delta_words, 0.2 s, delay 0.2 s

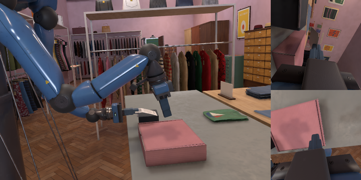R 100 234 727, 24 97 8, 7 7 -100, 0. L -16 307 1025, 100 -2 5, -2 -100 1, 0. Base. Camera 430, -1 19 98, 100 7 0

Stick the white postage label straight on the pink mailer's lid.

R right 0 L right 22 near 58 ccw 1 tipleft 2 close 1 B500500500
